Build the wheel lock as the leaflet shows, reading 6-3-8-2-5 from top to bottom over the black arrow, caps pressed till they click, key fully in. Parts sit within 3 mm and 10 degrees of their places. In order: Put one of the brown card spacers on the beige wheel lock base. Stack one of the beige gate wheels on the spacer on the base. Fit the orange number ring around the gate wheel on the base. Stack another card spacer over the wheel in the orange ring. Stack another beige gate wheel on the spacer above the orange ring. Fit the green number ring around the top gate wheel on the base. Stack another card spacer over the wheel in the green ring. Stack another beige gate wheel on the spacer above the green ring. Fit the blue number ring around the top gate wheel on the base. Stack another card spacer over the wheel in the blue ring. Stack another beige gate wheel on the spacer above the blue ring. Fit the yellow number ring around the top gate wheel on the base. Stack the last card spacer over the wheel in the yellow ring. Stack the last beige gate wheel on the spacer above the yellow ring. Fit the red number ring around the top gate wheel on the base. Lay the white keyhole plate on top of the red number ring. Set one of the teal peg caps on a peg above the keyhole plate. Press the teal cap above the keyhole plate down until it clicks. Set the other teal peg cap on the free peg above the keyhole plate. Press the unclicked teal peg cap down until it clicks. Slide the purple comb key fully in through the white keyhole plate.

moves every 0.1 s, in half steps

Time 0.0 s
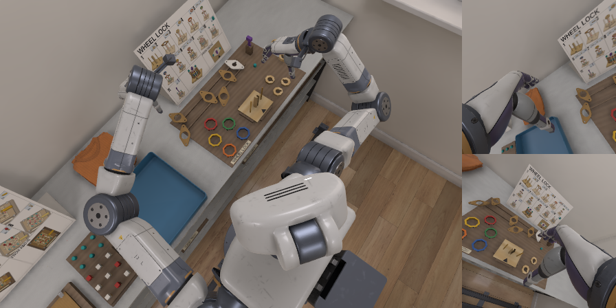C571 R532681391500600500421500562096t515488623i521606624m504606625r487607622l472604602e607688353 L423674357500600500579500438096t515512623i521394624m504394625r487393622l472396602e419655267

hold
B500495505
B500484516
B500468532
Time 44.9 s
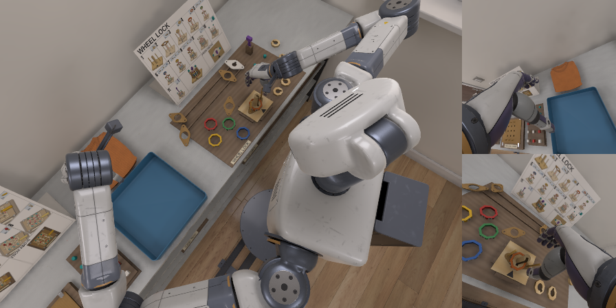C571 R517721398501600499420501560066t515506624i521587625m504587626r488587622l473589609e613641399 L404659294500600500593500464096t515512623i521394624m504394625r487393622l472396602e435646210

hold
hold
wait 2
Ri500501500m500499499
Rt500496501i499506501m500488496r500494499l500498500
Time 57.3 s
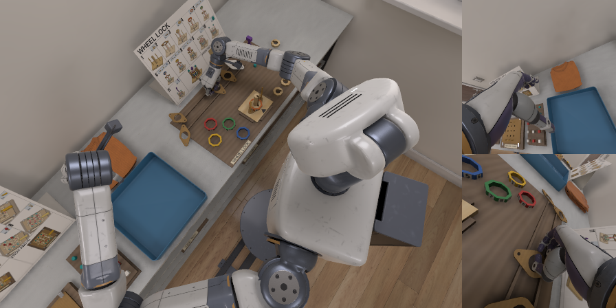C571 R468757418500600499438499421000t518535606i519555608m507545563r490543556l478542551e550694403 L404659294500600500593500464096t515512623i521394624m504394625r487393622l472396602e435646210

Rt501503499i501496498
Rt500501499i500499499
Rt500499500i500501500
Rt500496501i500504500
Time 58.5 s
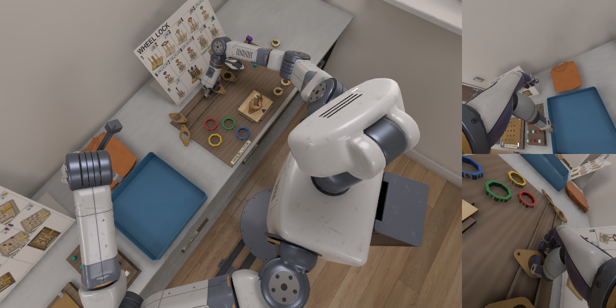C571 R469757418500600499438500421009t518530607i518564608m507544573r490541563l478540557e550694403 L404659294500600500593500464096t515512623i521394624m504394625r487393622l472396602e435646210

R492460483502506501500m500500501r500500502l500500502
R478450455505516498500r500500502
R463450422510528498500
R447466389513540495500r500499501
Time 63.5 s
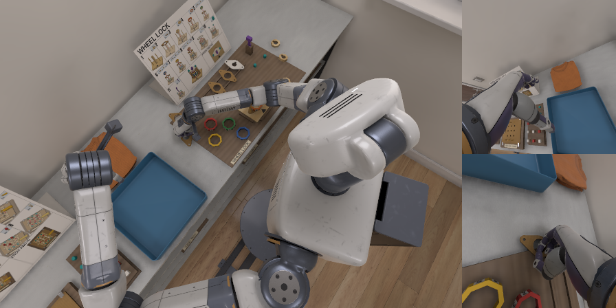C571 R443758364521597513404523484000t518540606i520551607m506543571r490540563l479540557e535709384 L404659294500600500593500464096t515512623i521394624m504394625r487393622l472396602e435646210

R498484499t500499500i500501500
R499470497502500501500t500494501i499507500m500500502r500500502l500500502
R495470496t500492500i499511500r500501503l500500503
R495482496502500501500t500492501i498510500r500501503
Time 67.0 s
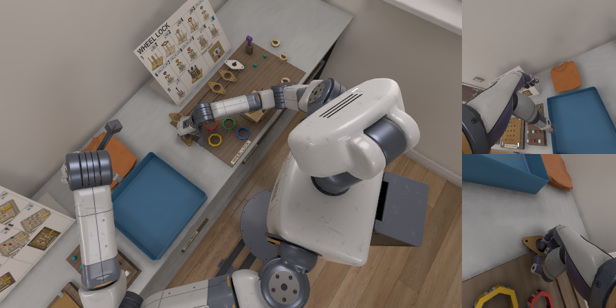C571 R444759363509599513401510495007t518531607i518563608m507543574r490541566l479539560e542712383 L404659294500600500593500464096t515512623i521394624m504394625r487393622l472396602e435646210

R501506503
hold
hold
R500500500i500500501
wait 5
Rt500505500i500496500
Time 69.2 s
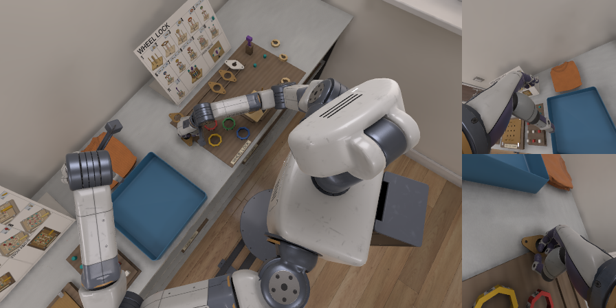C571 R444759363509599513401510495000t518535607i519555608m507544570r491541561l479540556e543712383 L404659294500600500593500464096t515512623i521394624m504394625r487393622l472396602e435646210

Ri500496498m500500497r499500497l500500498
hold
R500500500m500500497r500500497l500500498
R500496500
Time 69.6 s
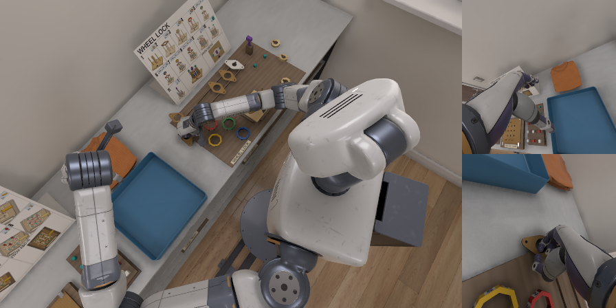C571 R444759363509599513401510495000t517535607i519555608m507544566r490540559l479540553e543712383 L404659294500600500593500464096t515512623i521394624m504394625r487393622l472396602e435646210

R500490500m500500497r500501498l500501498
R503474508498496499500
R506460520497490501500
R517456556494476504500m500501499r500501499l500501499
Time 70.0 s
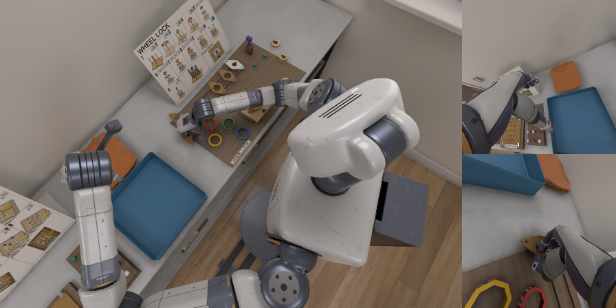C571 R445754365508599512401509491000t517535607i519555608m507544564r490541557l478541552e543711385 L404659294500600500593500464096t515512623i521394624m504394625r487393622l472396602e435646210

R528462594489460506500
R540482627484448506500
R541502639482444507500m500501499r499501499
R536522621484452506500
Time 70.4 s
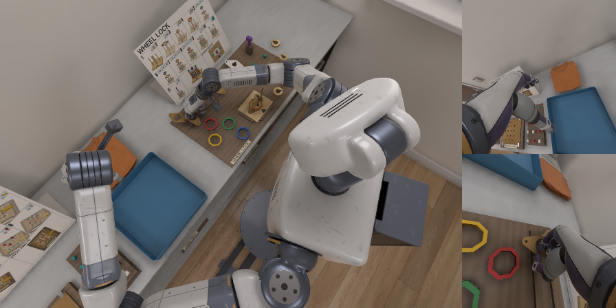C571 R452752387502600504409504459000t517535607i519555608m507545563r490542556l478542551e552699399 L404659294500600500593500464096t515512623i521394624m504394625r487393622l472396602e435646210

R526534595487462505500
R514534552492478503500
R505524522497490501500
R501512503
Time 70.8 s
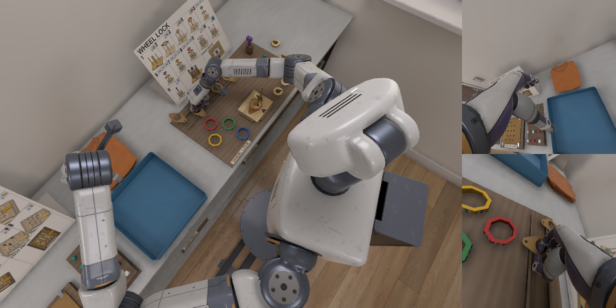C571 R454757396500600500415500447000t517535607i519555608m507545562r489543556l478542551e553696401 L404659294500600500593500464096t515512623i521394624m504394625r487393622l472396602e435646210

R502508501
hold
R500502500
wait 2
Rt500503499i500498499
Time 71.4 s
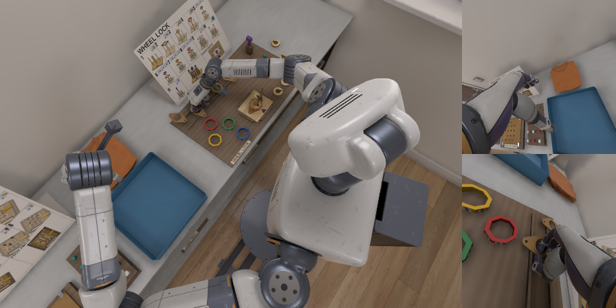C571 R454757396500600500415500447000t517535607i519555608m507545562r489543556l478542551e553697401 L404659294500600500593500464096t515512623i521394624m504394625r487393622l472396602e435646210

Rt500501500i500499500
Rt500498500i500502500
Rt500496500i499504500
Rt500493501i499509500m500499502r500499502l500499501
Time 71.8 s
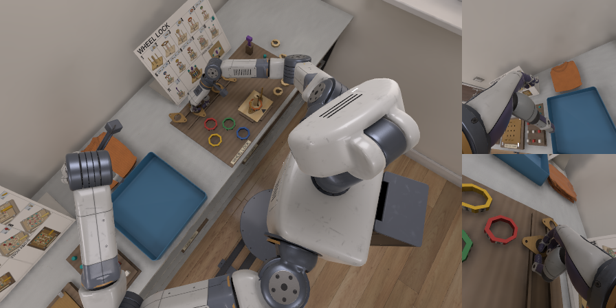C571 R454758396500600500415500447003t517533607i519557608m507545562r489543556l478542551e553697401 L404659294500600500593500464096t515512623i521394624m504394625r487393622l472396602e435646210

Rt500497500i499507500m500498506r500499504l501498503
Rm500498507l501498506
Rm500499507r500499506l500499503
Rm500500506l500500502
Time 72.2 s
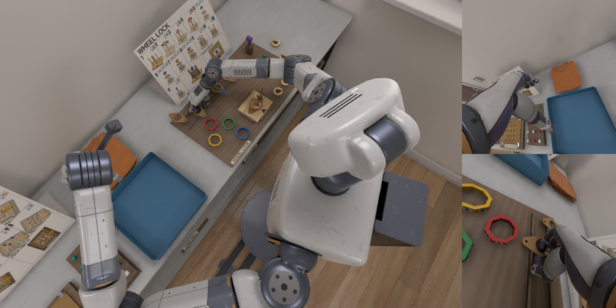C571 R454758396500600500415500447008t517530607i518564608m507543570r490541561l478539556e553697401 L404659294500600500593500464096t515512623i521394624m504394625r487393622l472396602e435646210

R500498500r500499505l500500502
R501490503r500500502
R503476503r500500502
R513470521500504500500l501500502
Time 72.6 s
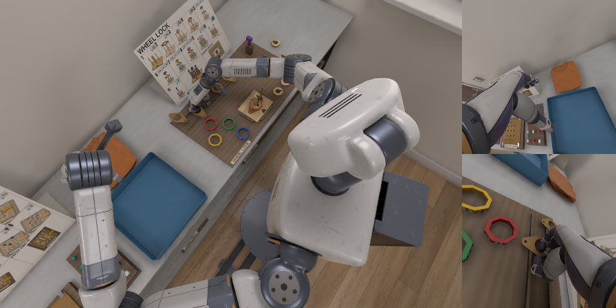C571 R454756397500600500415500447008t517530607i518564608m507543574r490540565l478539558e553696401 L404659294500600500593500464096t515512623i521394624m504394625r487393622l472396602e435646210

R530478551500508500500
R553490587498516499500
R572496622498520499500
R584500640498524499500
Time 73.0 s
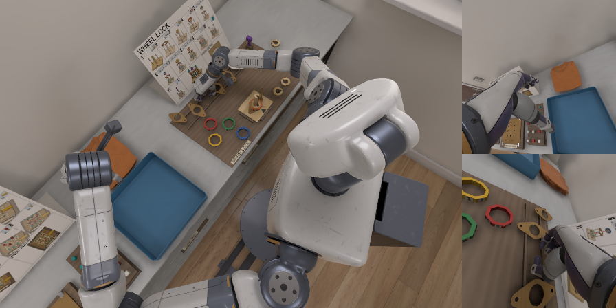C571 R463753411500600500411500455008t517530607i518564608m507543574r490540566l479539559e561691405 L404659294500600500593500464096t515512623i521394624m504394625r487393622l472396602e435646210

R587500644500524500500
R577500626500522500500
R560498601500518500500
R537500565500512500500
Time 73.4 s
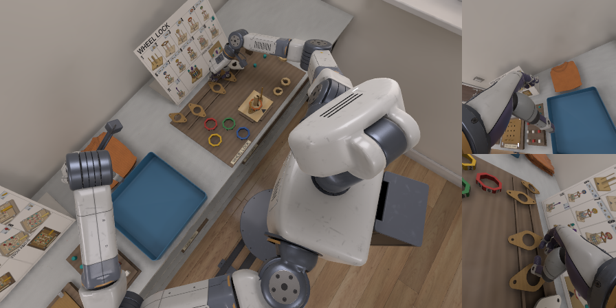C571 R477753435500600499405500468008t517530607i518564608m507543574r490540566l479539559e568686407 L404659294500600500593500464096t515512623i521394624m504394625r487393622l472396602e435646210

R517502530
hold
R500500500
R500498500
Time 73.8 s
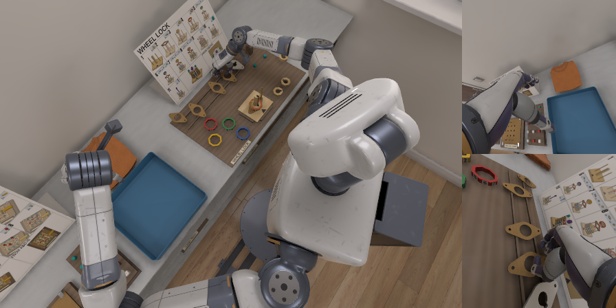C571 R480753439500600499404500471008t517530607i518564608m507543574r490540566l479539559e569686407 L404659294500600500593500464096t515512623i521394624m504394625r487393622l472396602e435646210

hold
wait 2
R500502500t500501500i500499500
R500506500503502499500
R500510500
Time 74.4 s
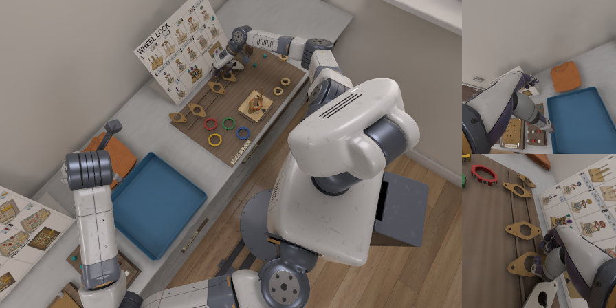C571 R480753439500600500404500471007t517531607i518563608m507543574r490540566l479539559e569686407 L404659294500600500593500464096t515512623i521394624m504394625r487393622l472396602e435646210

R500510500
R502512501
R500512500
R500512500
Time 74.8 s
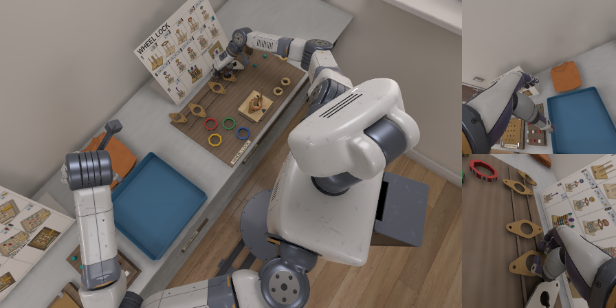C571 R480755439500600501404501471007t517531607i518563608m507543574r490540566l479539559e568687407 L404659294500600500593500464096t515512623i521394624m504394625r487393622l472396602e435646210

R500510500
R500508500
R500508500
R500506500
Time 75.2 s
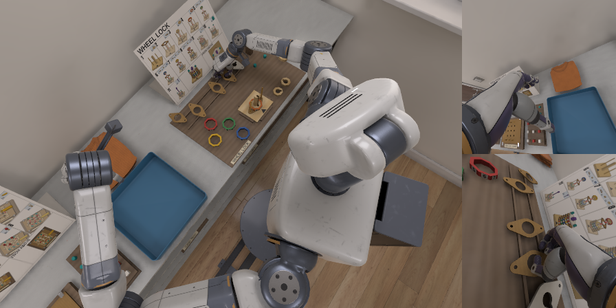C571 R480757439501600501404501471007t517531607i518563608m507543574r490540566l479539559e568688407 L404659294500600500593500464096t515512623i521394624m504394625r487393622l472396602e435646210

R500506500
R500504500
hold
R500500500
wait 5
Rt500504500i500495500
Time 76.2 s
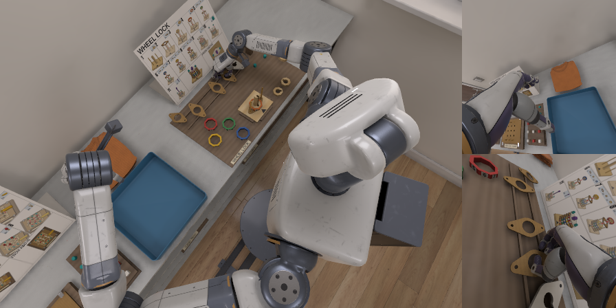C571 R480758439500600501404501471007t517531607i518563608m507543574r490540566l479539559e568688406 L404659294500600500593500464096t515512623i521394624m504394625r487393622l472396602e435646210

hold
Ri501495500
Rt500502500i501495500
Rt500502500i501495500
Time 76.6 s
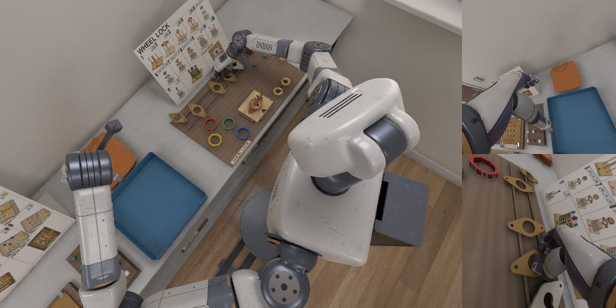C571 R480758439501600501404501471000t517535607i519557608m507543574r490540566l479539559e568688406 L404659294500600500593500464096t515512623i521394624m504394625r487393622l472396602e435646210

Rt500499500i500499500
Rt500500498i500498498r500500499
Rt501503497i501496497m500500497r500500497l500500497
Rl501500497
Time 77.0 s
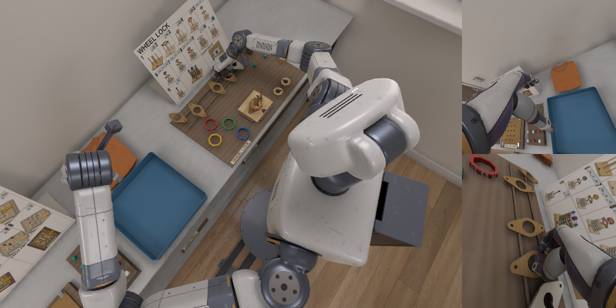C571 R480758439501600501404501471000t517534606i519556608m507543573r490540565l479539559e568688406 L404659294500600500593500464096t515512623i521394624m504394625r487393622l472396602e435646210

Rt501505498i501495498m500500497r500500497
Rt500505498m500500497r500500497l501501498
Rm500500497l500500498
Rm500500497r500500497l500500498
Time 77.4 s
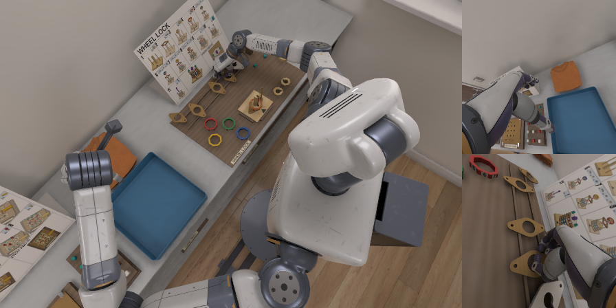C571 R480758439501600501404501471000t518535606i519555608m507543569r490540561l479540555e568688406 L404659294500600500593500464096t515512623i521394624m504394625r487393622l472396602e435646210

Rm500500497r500501497l500500498
R500496500
R500492500m500500497r500501497l500501498
R499490497
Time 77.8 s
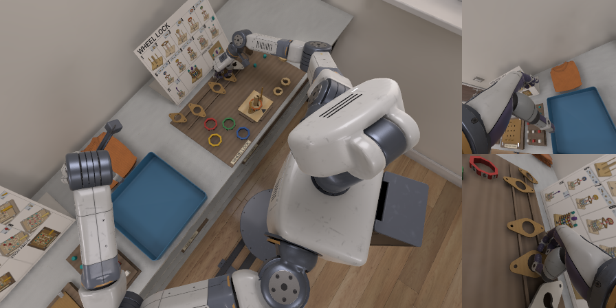C571 R480757439500600501404501471000t518535606i519555608m507543565r490541558l478540553e568688407 L404659294500600500593500464096t515512623i521394624m504394625r487393622l472396602e435646210

R498492495500496500500
R494496493500494500500m500501499r500501499l500501499
R492498492499492502500
R494502493500492500500
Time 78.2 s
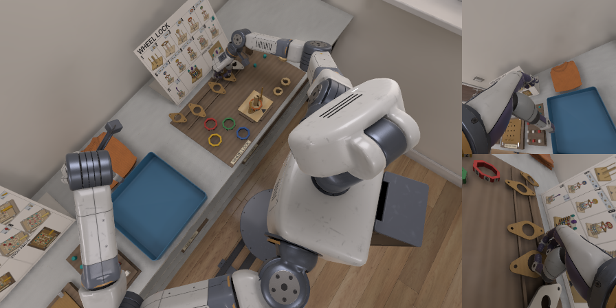C571 R479756438500600501405500468000t518535606i519555608m507544563r490542557l478542551e567688407 L404659294500600500593500464096t515512623i521394624m504394625r487393622l472396602e435646210

R497506497500496500500m500501499r500501499
R499508497
R500508500
R500506500
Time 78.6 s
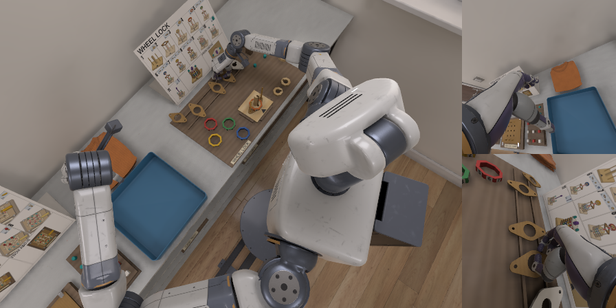C571 R478757437500600501406500467001t518535606i519555608m507545563r490543556l478542551e567688406 L404659294500600500593500464096t515512623i521394624m504394625r487393622l472396602e435646210

hold
hold
hold
Rt500503499i500496498
Rt500501500i500499500
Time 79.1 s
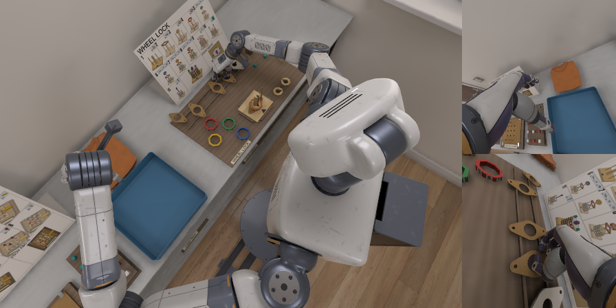C571 R478757437500600501406500467001t518535606i519555608m507545563r490543556l478542551e566689406 L404659294500600500593500464096t515512623i521394624m504394625r487393622l472396602e435646210

Rt500499500i500501500
Rt500496501i500504500
Rt500494501i499507499m500500501r500500501
Rt500497500i499507500m500499505r500497503l500500503
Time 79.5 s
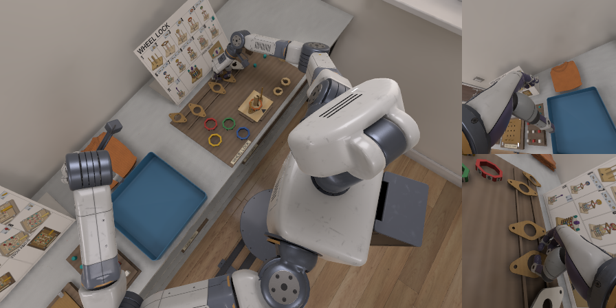C571 R478757437500600501406500467006t518531607i519559608m507545563r490543556l478542551e566689406 L404659294500600500593500464096t515512623i521394624m504394625r487393622l472396602e435646210

Rm500499506r500498506l500499504
Rm500500506r500499504l501498506
Ri500501500m499500506r500500503
R500498500m499499505r500500502l500500502
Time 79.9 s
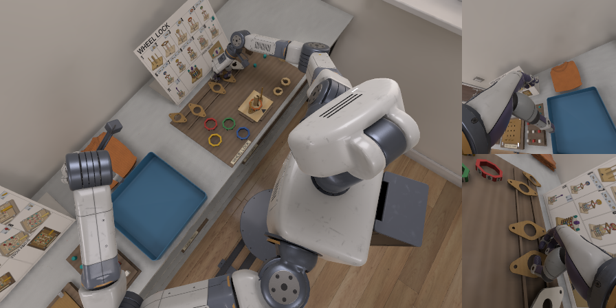C571 R478757437500600501406500467009t518530607i518563608m506544570r490541561l479540557e566689406 L404659294500600500593500464096t515512623i521394624m504394625r487393622l472396602e435646210

R498494499r500500502l500500502
R495482496498500499500m500500502r500500502
R486474487r500500502
R468476468496498498500r500500502
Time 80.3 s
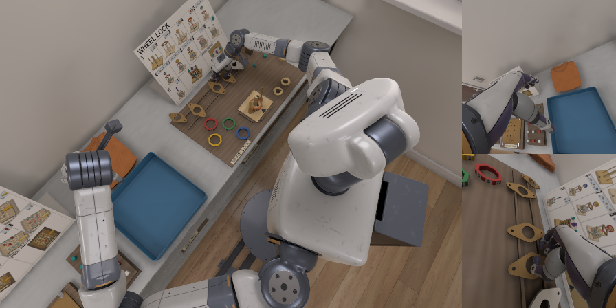C571 R477755436500600500406500467009t518530607i518564608m506543574r490540564l478540559e567688407 L404659294500600500593500464096t515512623i521394624m504394625r487393622l472396602e435646210

R447486448497496497500r500500502l501499501
R423494428495496496500
R405498414494494493500
R392498399492494492500
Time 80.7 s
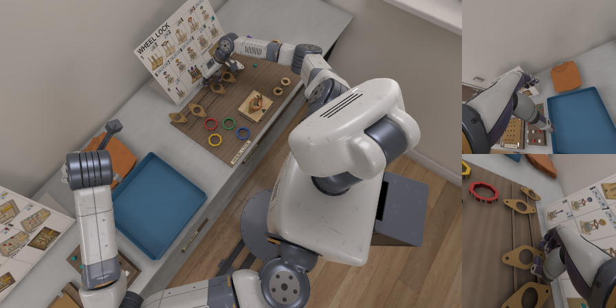C571 R465753424503600497407502464009t518530607i518564608m506544574r490540566l479539560e558691405 L404659294500600500593500464096t515512623i521394624m504394625r487393622l472396602e435646210

R384498391492494492500
R380500387492494492500
R381500388492492492500
R387500395492494492500
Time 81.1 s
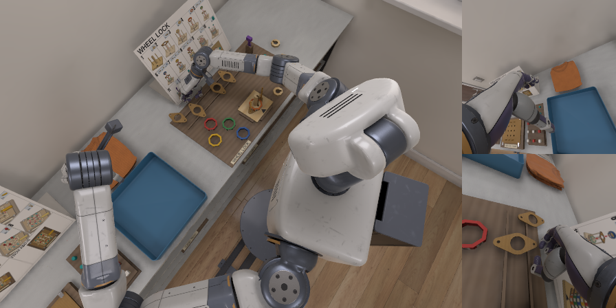C571 R443753403509599492409505460009t518530607i518564608m506544574r490540566l479539560e538696399 L404659294500600500593500464096t515512623i521394624m504394625r487393622l472396602e435646210

R395498403494494493500
R410498416494496493500
R428500431496496494500
R452506455
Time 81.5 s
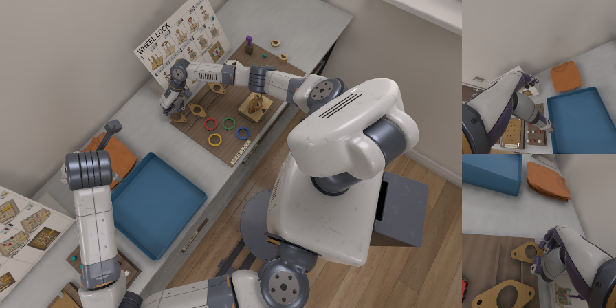C571 R425753387514598489410508457009t518530607i518564608m506544574r490540566l479539560e518695390 L404659294500600500593500464096t515512623i521394624m504394625r487393622l472396602e435646210

R473512473498498499500
R489510491
hold
hold
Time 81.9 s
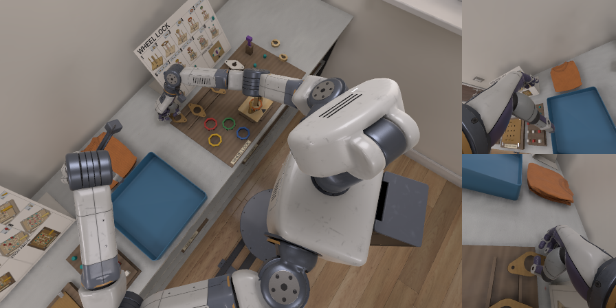C571 R422754383515598488411508456009t518530607i518564608m506544574r490540566l479539560e514695386 L404659294500600500593500464096t515512623i521394624m504394625r487393622l472396602e435646210

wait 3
R500500500
hold
hold
Rt500501499i500499499
R501504498502500501500t500501500i500499500
R501508498
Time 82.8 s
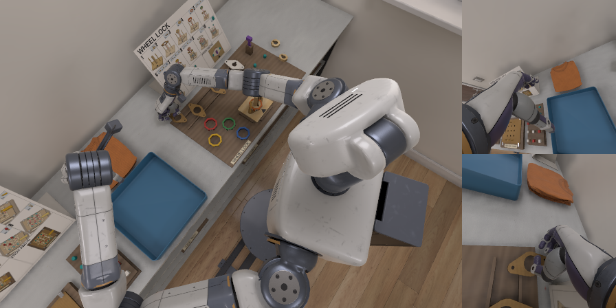C571 R422754383515598488411508456008t518531606i518564608m506544574r490540566l479539560e514695386 L404659294500600500593500464096t515512623i521394624m504394625r487393622l472396602e435646210

R503512497
R503510499
R501510498
R501510498
